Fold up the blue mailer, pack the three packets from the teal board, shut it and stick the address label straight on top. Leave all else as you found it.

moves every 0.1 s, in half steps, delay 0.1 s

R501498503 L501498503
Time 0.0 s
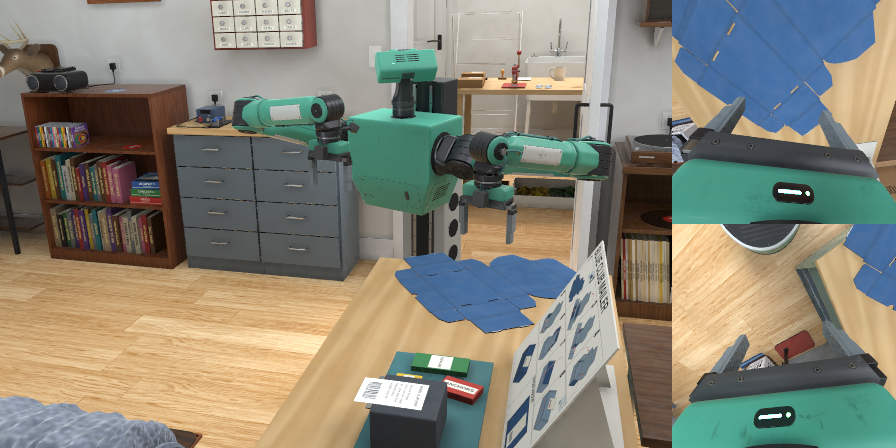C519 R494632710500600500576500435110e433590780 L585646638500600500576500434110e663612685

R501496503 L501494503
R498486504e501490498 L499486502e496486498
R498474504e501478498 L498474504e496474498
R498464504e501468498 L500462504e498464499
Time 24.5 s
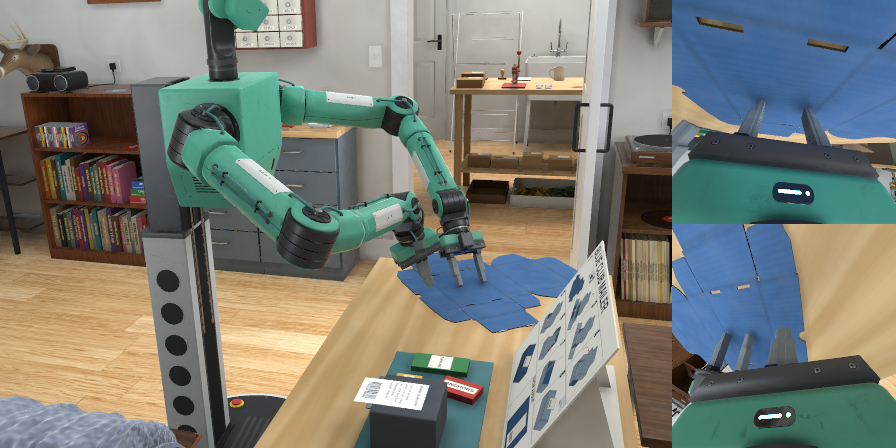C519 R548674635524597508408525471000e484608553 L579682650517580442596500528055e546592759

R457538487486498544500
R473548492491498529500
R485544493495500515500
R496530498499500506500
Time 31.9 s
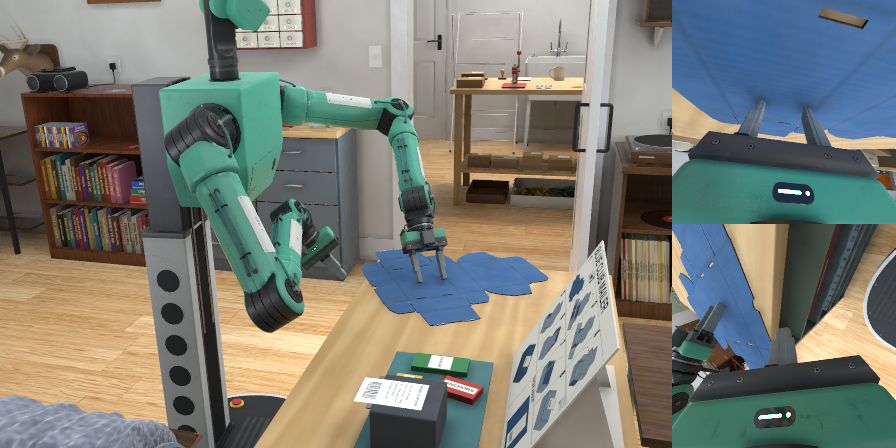C519 R499678664562579503421562496000e462650570 L553681660512581443598500521055e542596776

R495498496500492500500 L435514545e483520536
R495500496500492500500 L435516545e482520540
R495500496500492500500 L439516543
R495498496500492500500 L443516542
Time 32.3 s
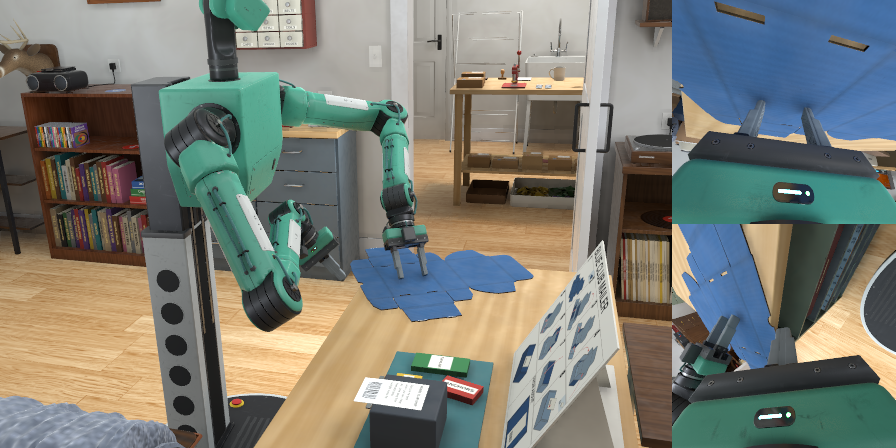C519 R499678663561579506422562492000e461648567 L543681667512581443598500521055e539598783

R495498496500492500500e504482482 L454516534
R495498496500492500500 L464516525
R497498497500494500500 L475516517
hold
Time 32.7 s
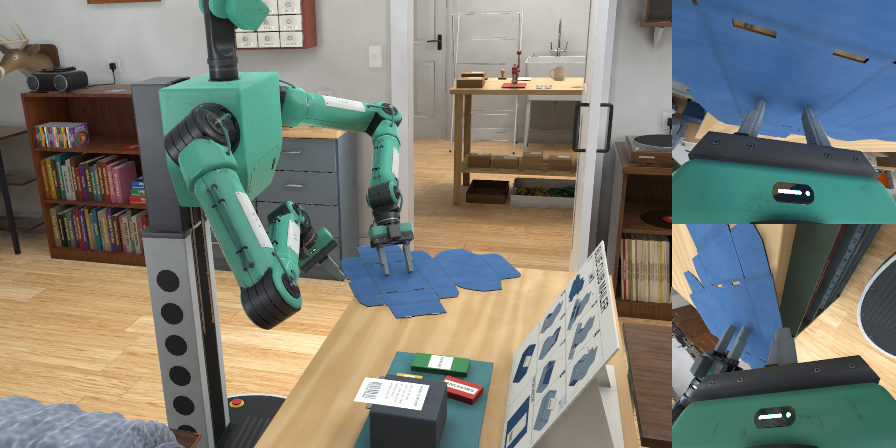C519 R498678662561579510422562487000e461645563 L534681673512581442598500521055e535601790

R498500499
hold
hold
R496520498499502502500
R495540498498504504500
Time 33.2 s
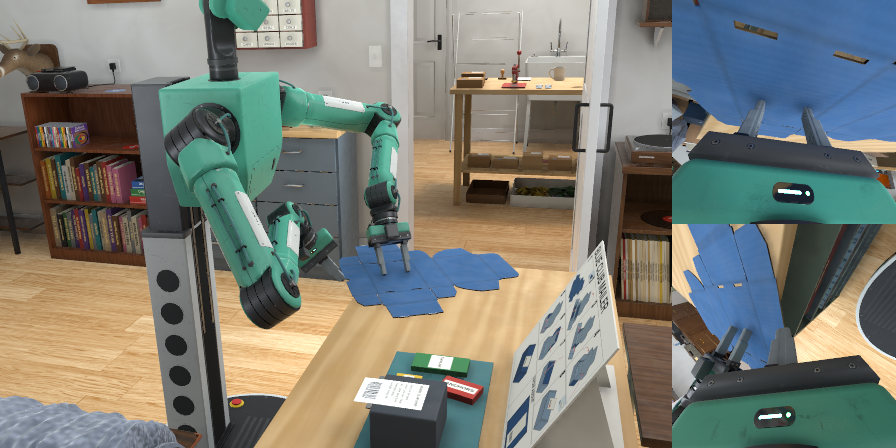C519 R498678662561579511422562486000e461645563 L533681673512581443598500521055e535601790

R496542498500504504500
R504532502
R516516503501500498500
R529500504501500494500
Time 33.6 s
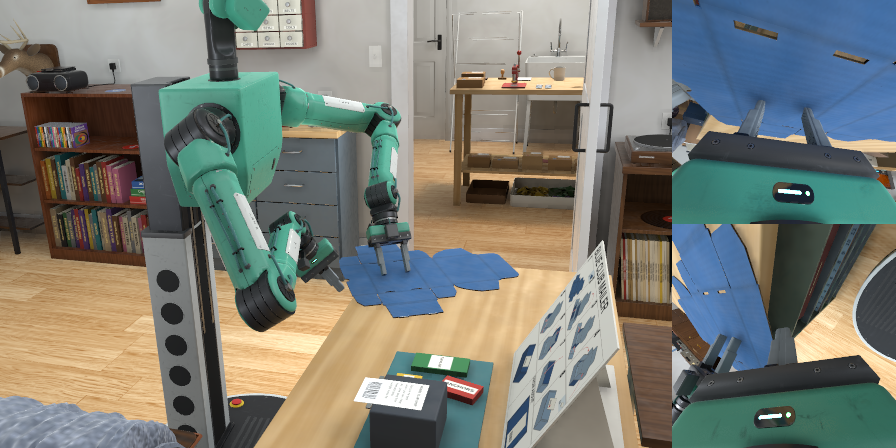C519 R498687662559580509421560488000e459646564 L533681673512581443598500521055e535601790

R524482504500500491500
R512472503500500491500
R513468501502500490500
R516470503502500490500
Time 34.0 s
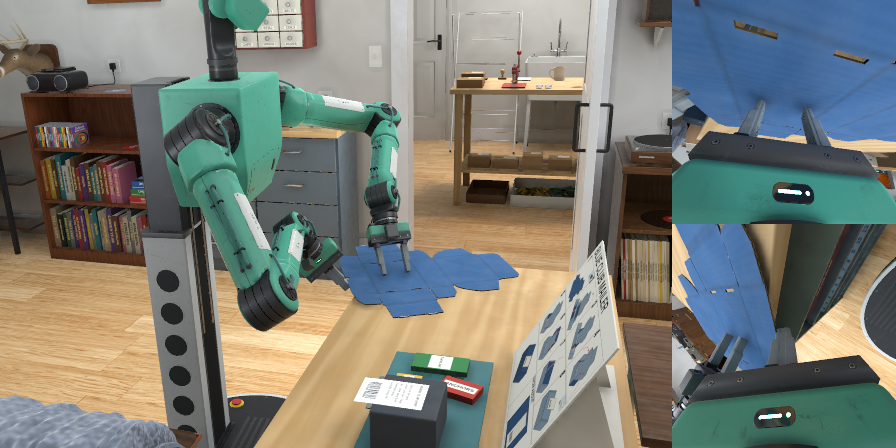C519 R502684662563577509424564488000e460646564 L533681673512581443598500521055e535601790

R518470504
R521470503500498500500e526486501
R523472504498498504500e531484503
R526474505499500506500
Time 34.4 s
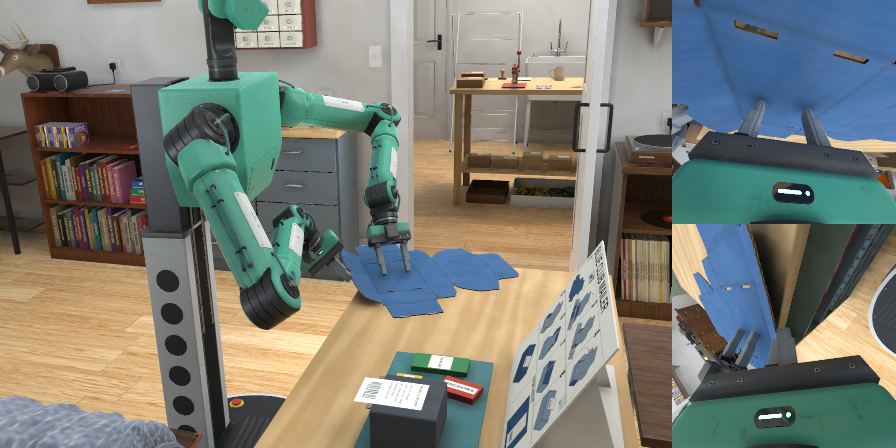C519 R504678662564576510425565488000e464644565 L533681673512581443598500521055e535601790

R528476506499500508500
R529480504499500513500
R531486505497500516500
R533492504498500519540
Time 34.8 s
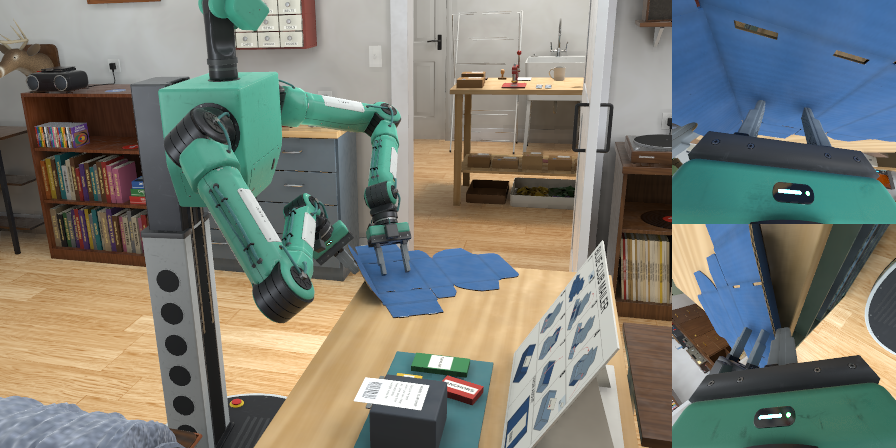C519 R509674663559580509421560488000e469642566 L533681673512581443598500521055e535601790

R535488505498500514540
R533484504499500508540
R527478503499500502522
R524478504501500498500
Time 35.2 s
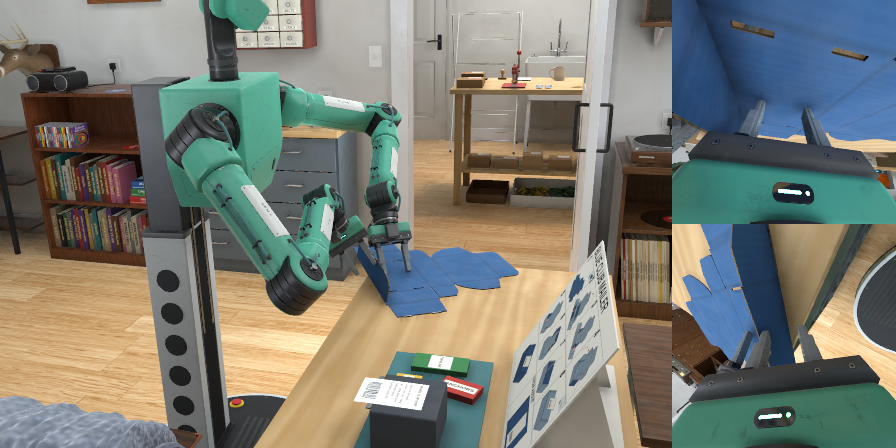C519 R515673664549587507414550487048e475640569 L534681673512581443598500521055e535601790

R512492503
R504502500500500500460
R498510499500500500460
R492518499500500500460
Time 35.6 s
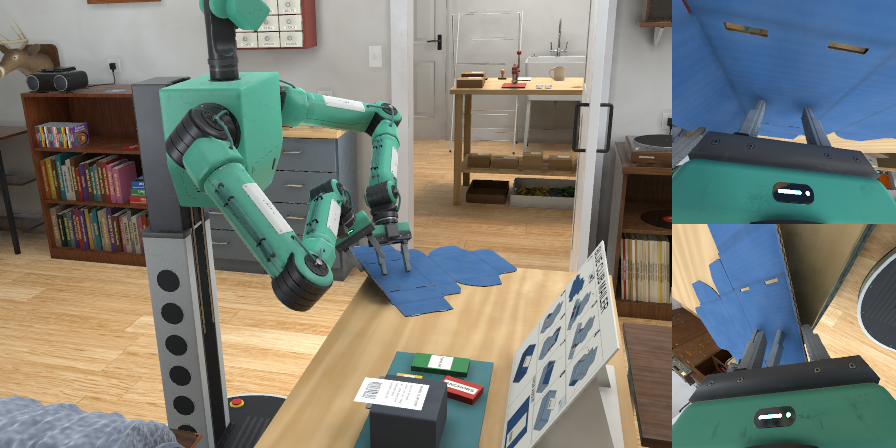C519 R518671665549587507414550487038e477639570 L534681673512581443598500521055e535601790

R484520497500500500472
R476518496499500502500
R486514498501502503500
R489512500
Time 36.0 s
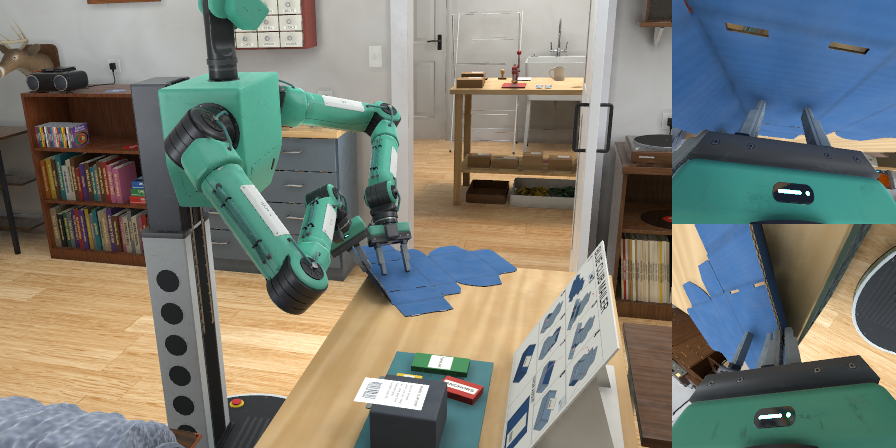C519 R514674664548587507414549485003e474640569 L533681673512581443598500521055e535601790

R491510500
hold
R495508502502504505500
hold
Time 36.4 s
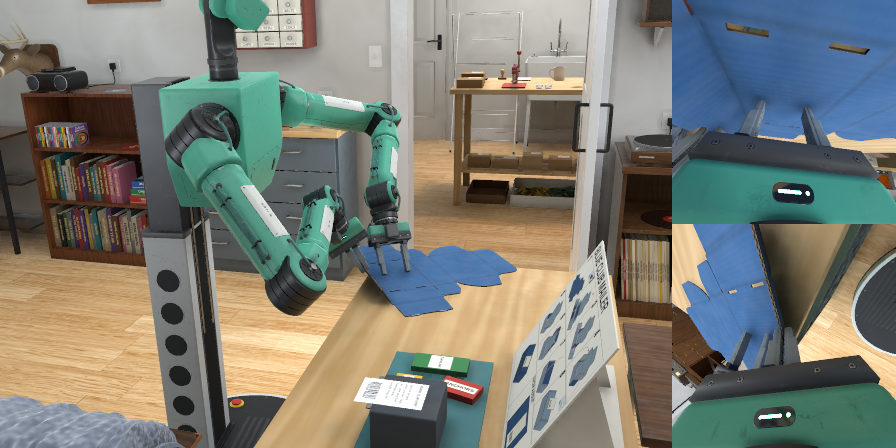C519 R514674664549587507414549485003e474640569 L533681673512581443598500521055e535601790

hold
R496506500 L487480525504500500460
R497502501 L482446545504500500460
R510502498502510505500 L486418551501502498460e484436554
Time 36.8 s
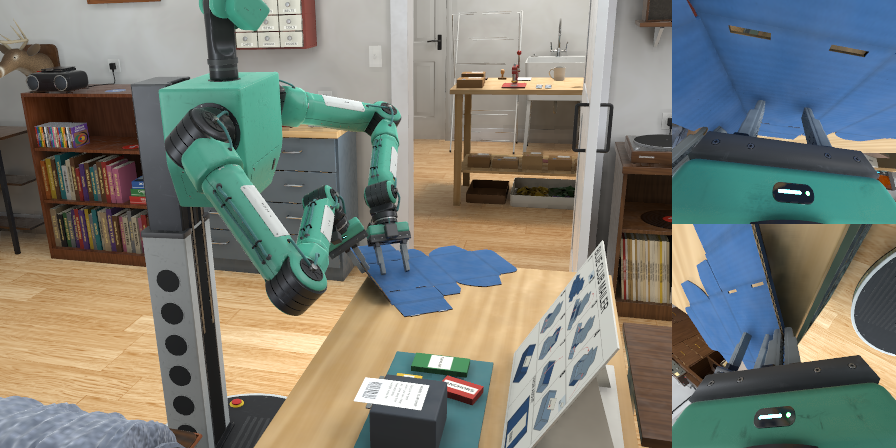C519 R514674664549587507414549485002e474640569 L532680675512582444598500521047e534600792

R527502495503514503500 L489416552500502500474e480428553
R546504490503518503500 L500422553500496504500
R557504491504522502500 L516436556502490510500
R568504491504526502500 L542460557505480518500
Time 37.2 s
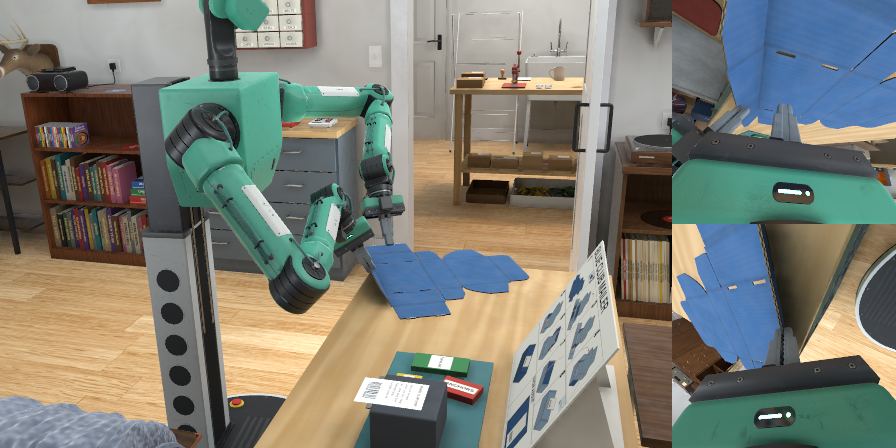C519 R521674663547588501412548495002e477641572 L531662688512582445597502523000e527584807

R573504489502526501500 L564482558507470523500
R577504489502528501500 L575496556507466527500
R578504487503528499500e528494526 L576498554507466527500
R574504487503526499500 L577498553507466527500
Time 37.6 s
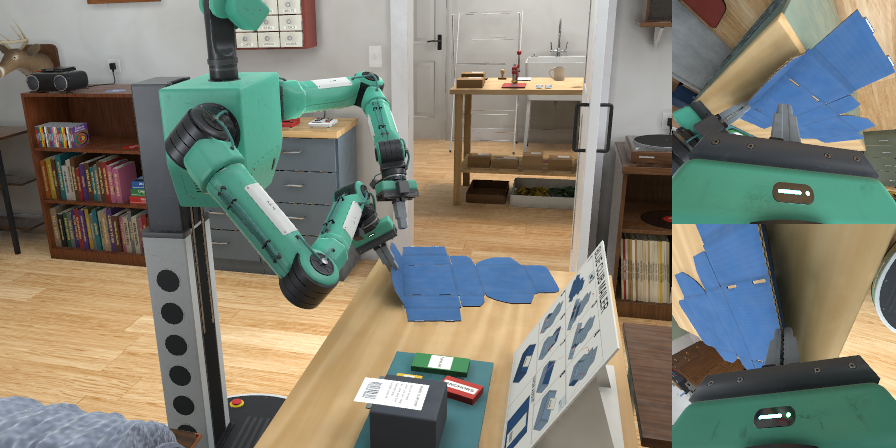C519 R534674661547588493412547510002e481641577 L543659699509586450590514541000e523579812

R569504489502524501500 L576498554508466526500e497488507
R559504492502520501500 L576498554508466526500e499490502
R548504491503514503500e509498515 L575500552507466527500e504494495
R537504486507498519500e514492502 L564512542506464529500
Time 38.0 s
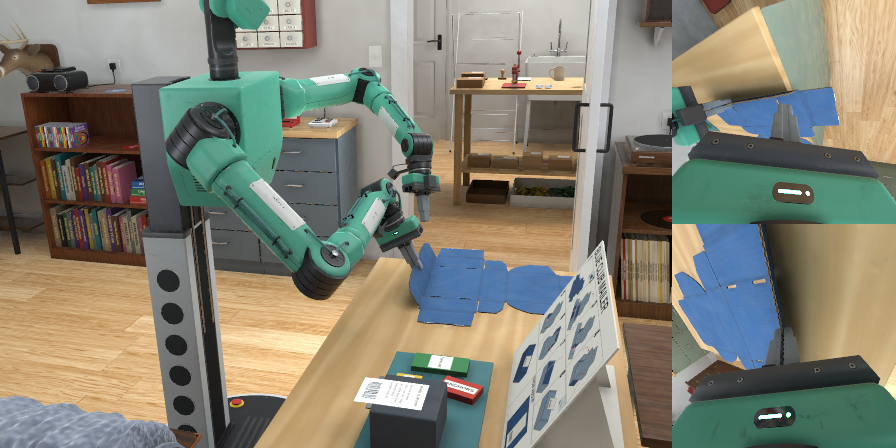C519 R549674660545588485416547526002e487639583 L560659711503590456573528562000e522576814

R530502483513484534500e519482493 L546526525505464527500
R523502484516486542500e522478501 L514550498505464527500
R516504490515494544500 L484568473504466526500
R511506494512498541500 L467580461502466525500
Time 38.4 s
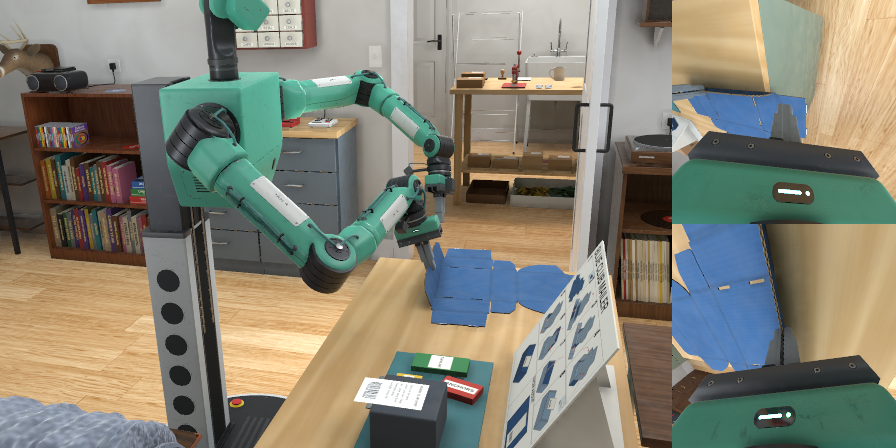C519 R556673658526596493407527523002e491635584 L570664717495591459547538580000e525578811

R509506495510498531500 L466576463501468522500e527532460
R502508496506500516500 L478546475500482513500
L492514490
R496508498
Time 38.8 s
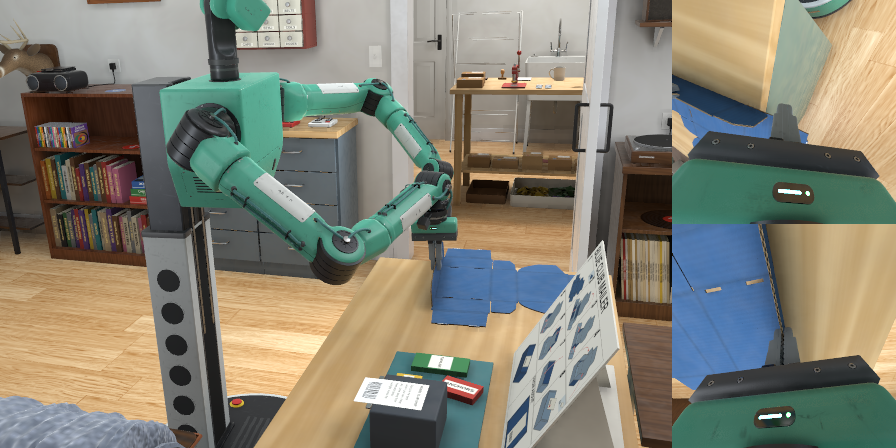C519 R558672657504600499403504524002e495633588 L564679710489590458523543587000e530584803

hold
R496508498501498503500
hold
L497496497
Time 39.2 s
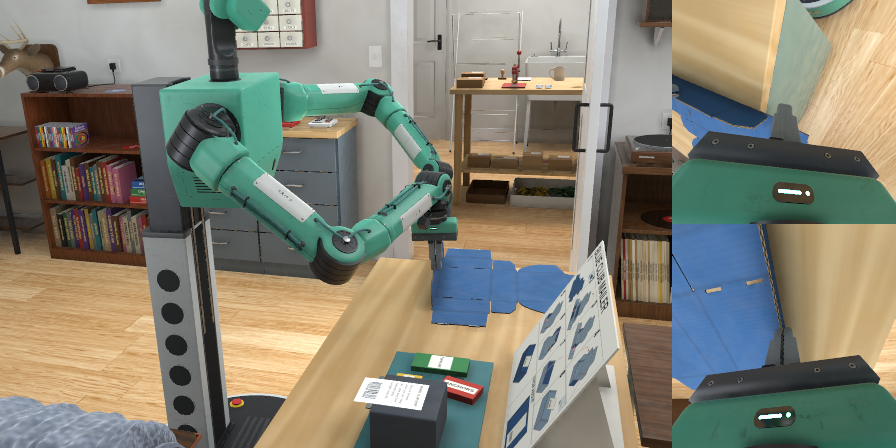C519 R558672657504600499403504524002e495633588 L564679710489590458523543587000e530584803

L498496495
hold
hold
hold
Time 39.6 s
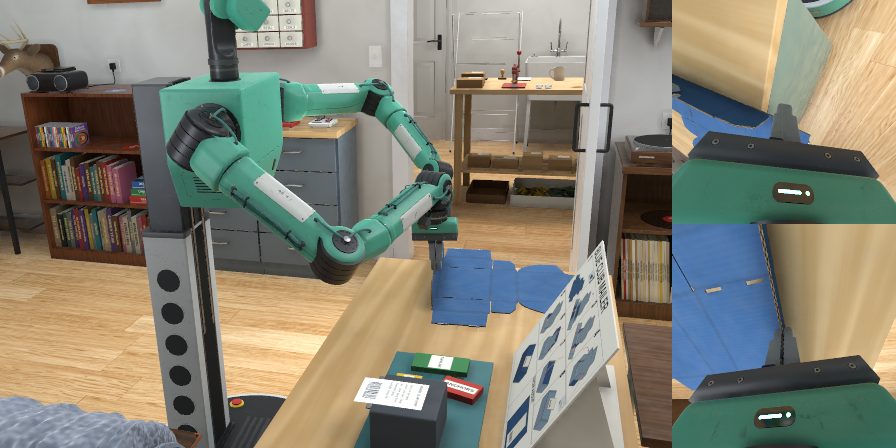C519 R558672657504600499403504524002e495633588 L564679709489590458523543587000e530584803

L501500463496498500500
L506500433492498503500
L530500434495500506500
L552498453499502506500
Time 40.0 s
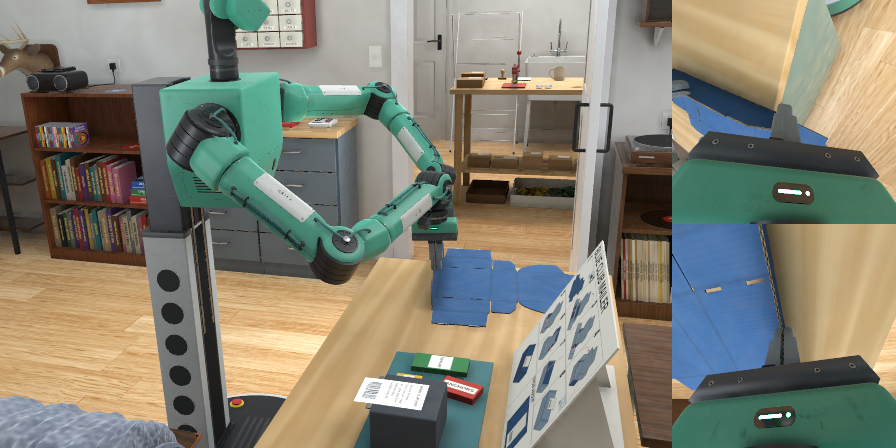C519 R558672657504600499403504524002e495633588 L567679700487588455522547586000e534587796

L557498458501504507500e529518436
L545498450502504505500e530514430
L527498440501502503500e526514433
L507498435501502503500e521510439
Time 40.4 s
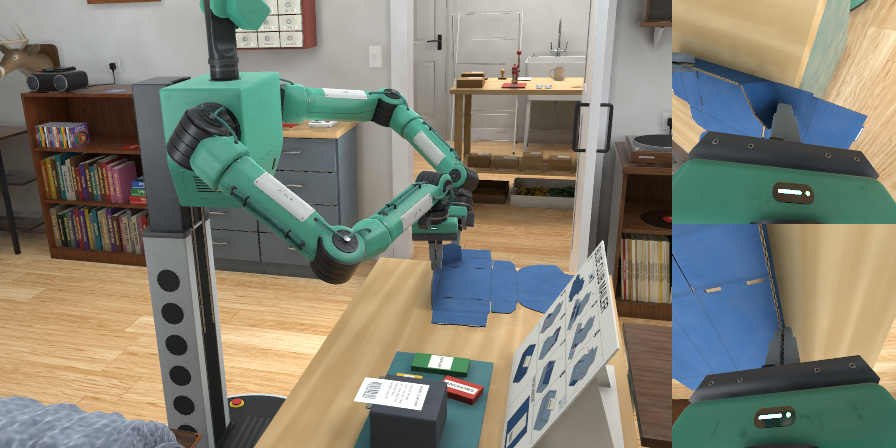C519 R558672657504600499403504524002e495633588 L577679689482588456522547586000e540590783

L489500438500500500500e516508450
L476498443499498497500e513498462
L459498455500498496500
L451498467500498496500
